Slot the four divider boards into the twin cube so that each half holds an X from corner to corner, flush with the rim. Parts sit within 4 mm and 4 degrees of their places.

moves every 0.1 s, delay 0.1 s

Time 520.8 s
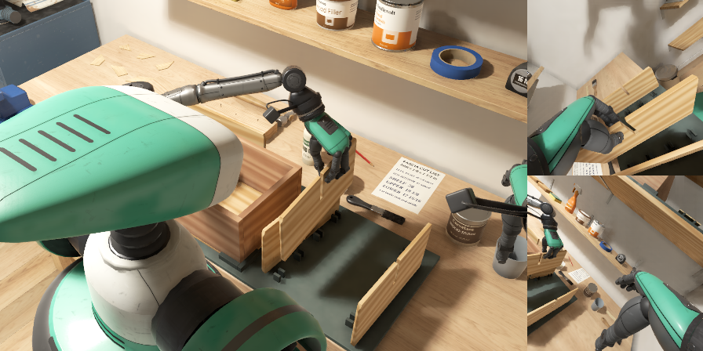C542 R590638380510594533531466589096t515488623i521606624m504606625r487607622l472604602e564659284 L537694473501600500421500561004t515464624i523444625m506444625r490459557l478459552e436659480

L476476512499483500500
L479484511499477500500
L481489510500473500500r500498499
L482491510500473500500
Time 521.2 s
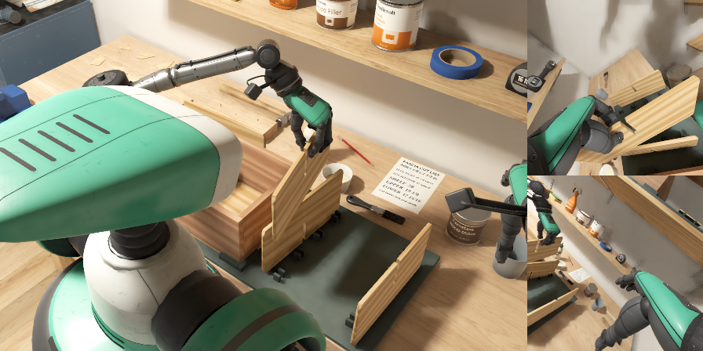C542 R589638380510594532531466589096t515488623i521606624m504606625r487607622l472604602e564659284 L527685478501600500407501537004t515464624i523444625m506444625r490458556l478458551e422655480

L481493509499473500500
L480495510499473500500
L480496510500473499500
L480497510500473500500
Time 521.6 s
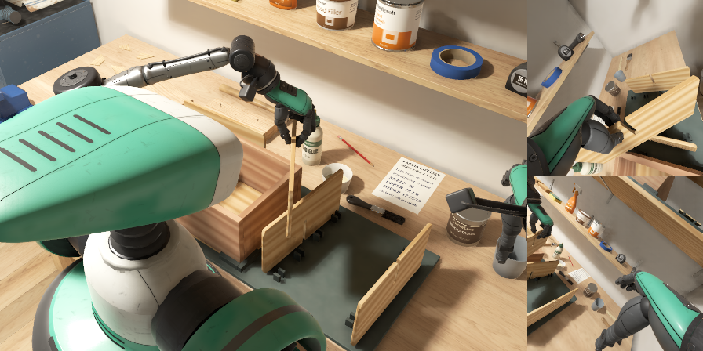C542 R589638380510594533531466589096t515488623i521606624m504606625r487607622l472604602e564659284 L519682482502600500400502497004t515464624i523444625m506444625r490457556l478458551e410653478

L480498510500473500500
L480498511499473500500
L480499511499473500500
L480499510500473500500
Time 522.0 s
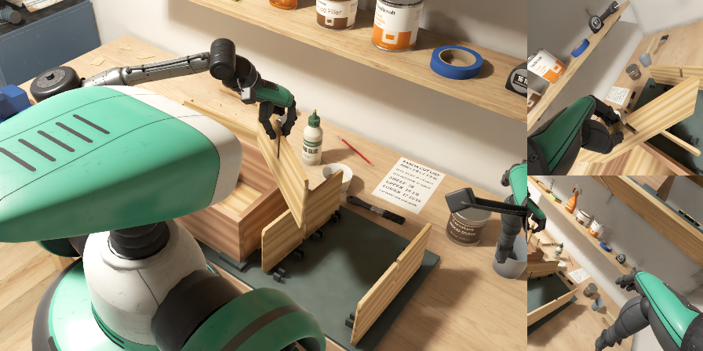C542 R589638380510594533531466589096t515488623i521606624m504606625r487607622l472604602e564659284 L510682487503600500409503458004t515464624i523444625m506444625r490457556l478458551e402651476

L480500510500473500500
L480499510500472499500
L480499510500472500500
L480499510500473500500
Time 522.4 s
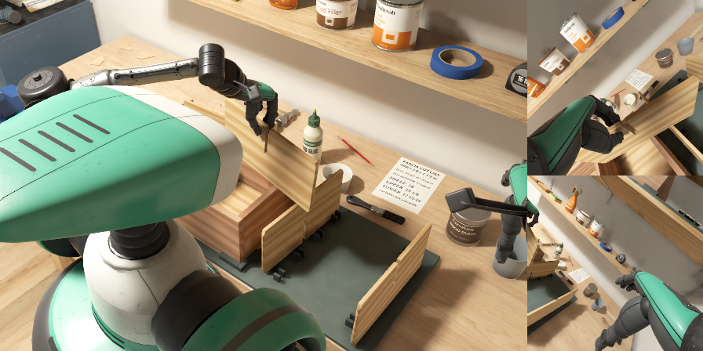C542 R589638380510594533531466589096t515488623i521606624m504606625r487607622l472604602e564659284 L502682491504600502433504426004t515464624i523444625m506444625r490457556l478458551e399651474

L481500510499473500500
L481500510499473500500
L480500510499473500500e502497502
L480500510500473500500
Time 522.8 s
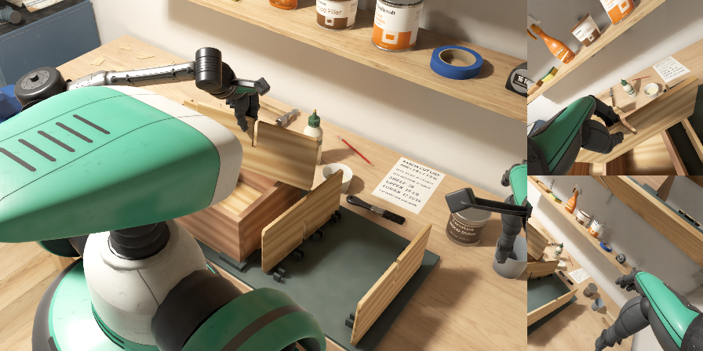C542 R589638380510594533531466589096t515488623i521606624m504606625r487607622l472604602e564659284 L493682496504600502468503405004t515464624i523444625m506444625r490457556l478458551e398650474

L481501510500474500500
L483503509499477500500
L485503508499482501500
L487504506500488501500
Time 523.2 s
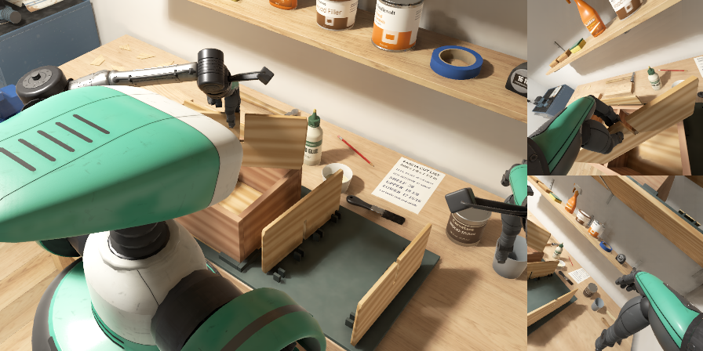C542 R589638380510594533531466589096t515488623i521606624m504606625r487607622l472604602e564659284 L485683500504600503503503400004t515464624i523444625m506444625r490457556l478458551e399651474

L490508505500494500500
L492510504500498500500
L495506502
hold
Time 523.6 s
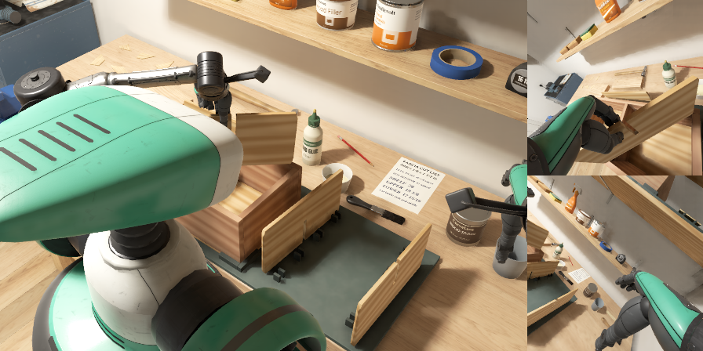C542 R589638380510594533531466589096t515488623i521606624m504606625r487607622l472604602e564659284 L481686502503600503511503401004t515464624i523444625m506444625r490457556l478458551e397651473

hold
hold
hold
hold
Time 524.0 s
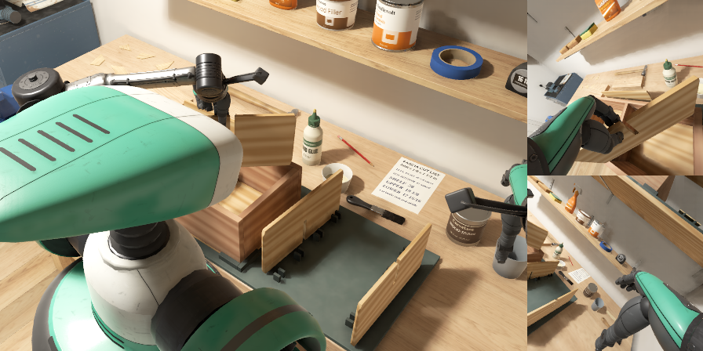C542 R589638380510594533531466589096t515488623i521606624m504606625r487607622l472604602e564659284 L481686503503600503511503401004t515464624i523444625m506444625r490457556l478458551e397651473

L500499499
hold
hold
hold
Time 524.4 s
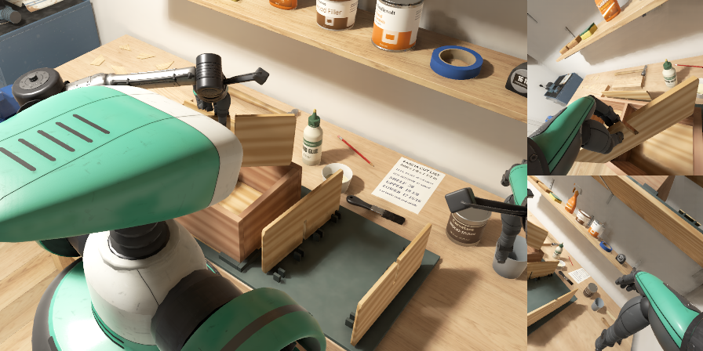C542 R589638380510594533531466589096t515488623i521606624m504606625r487607622l472604602e564659284 L481686502503600503511503401004t515464624i523444625m506444625r490457556l478458551e397651473

L499504501
L498509502
L499511502500500501500
L502509501
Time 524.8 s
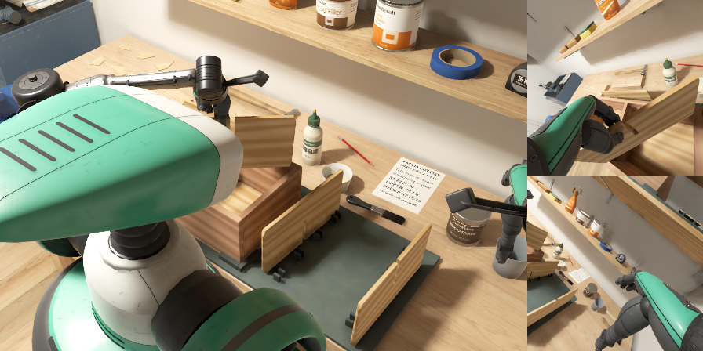C542 R589638380510594533531466589096t515488623i521606624m504606625r487607622l472604602e564659284 L481689503503600504511503401004t515464624i523444625m506444625r490457556l478458551e397651473

L504507500
L503505500500500499500
L502503500500500498500
L500502500500500497500
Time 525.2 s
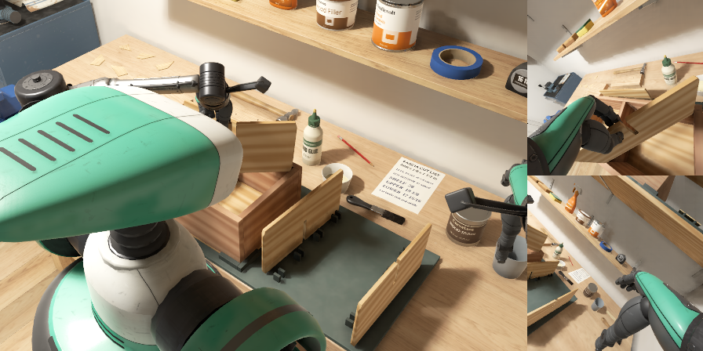C542 R590638380510594532531466589096t515488623i521606624m504606625r487607622l472604602e564659284 L482692503503600503511503401004t515464624i523444625m506444625r490457556l478458551e397652473

L497504500500500496500
L494505499501500495500
L494504499501500496500
L495503499500500497500
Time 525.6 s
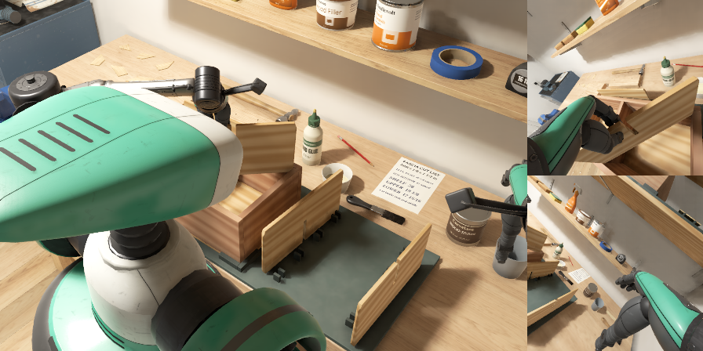C542 R589638380510594533531466589096t515488623i521606624m504606625r487607622l472604602e564659284 L481694503509600504511503401004t515464624i523444625m506444625r490457556l478458551e393652471

hold
hold
hold
L499512500501500499500
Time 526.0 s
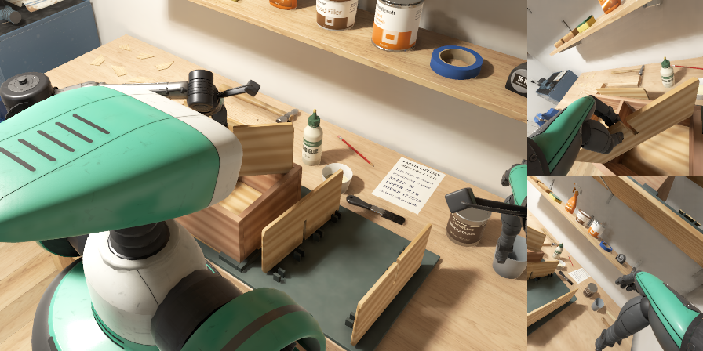C542 R589638380510594533531466589096t515488623i521606624m504606625r487607622l472604602e564659284 L480695503510599504511503401004t515464624i523444625m506444625r490457556l478458551e392651470

L499526501
L499536500
L502540500500501500500
L501542501
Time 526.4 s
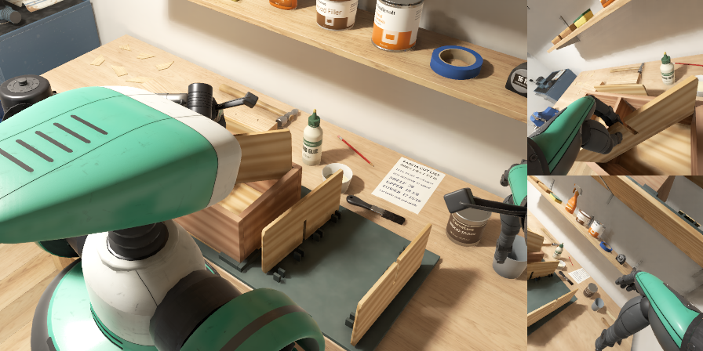C542 R589638380510594533531466589096t515488623i521606624m504606625r487607622l472604602e564659284 L480706503511599504511503401004t513463624i523444625m506444625r490457556l478458551e392653470

L501540500
L500537499
L498533500t504485495
L498525500
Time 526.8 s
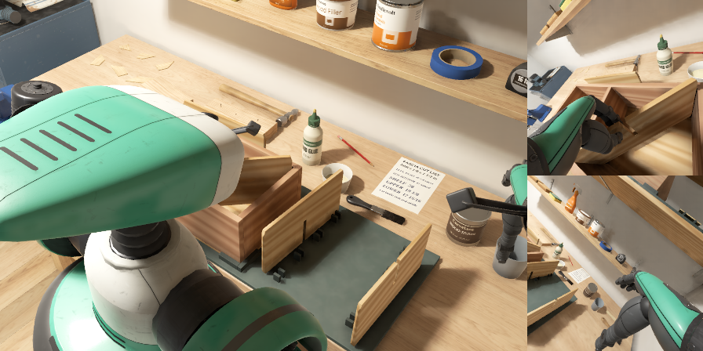C542 R590638380510594532531466589096t515488623i521606624m504606625r487607622l472604602e564659284 L480723503510599504510503401004t513463624i523444626m506444625r490457556l478458551e394657471

L499516500
L500507500
hold
hold
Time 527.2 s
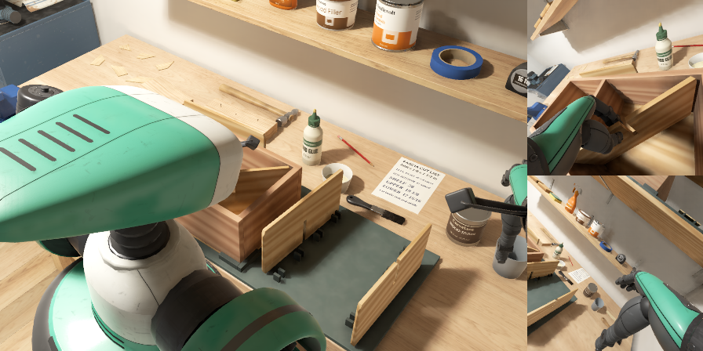C542 R589638380510594533531466589096t515488623i521606624m504606625r487607622l472604602e564659284 L480729503511599504510503401004t514463624i523444626m506444625r490457556l478458551e395658471

Lt503489497i499507498m500505498
Lt501496499i500502499m500502499
L500498500t500501500i500499500m500499500
L500496500t500501500
L500487500t500502500i499498500m500498500
L501476499t500502500i500498500m500497500
